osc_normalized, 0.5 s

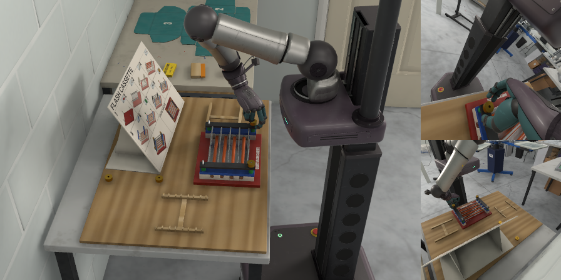R 207 -189 103, -1 -1 -100, -58 82 0, 37, tips 14 20 125, 24 73 125, 7 72 125, -10 41 60, -21 40 54. Base. Camera 482 1424 1345, -6 -77 -63, -100 9 -1

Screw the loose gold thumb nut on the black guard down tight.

[-0.154, 0.056, 0.008, 0.008, -0.016, 0.000, 0.27, 0.000, 0.000, 0.000, 0.000, 0.000, 0.000, 0.000, 0.000, 0.000, -0.004, 0.006, 0.024, 0.001, 0.001, 0.013, 0.000, 0.000, 0.000]
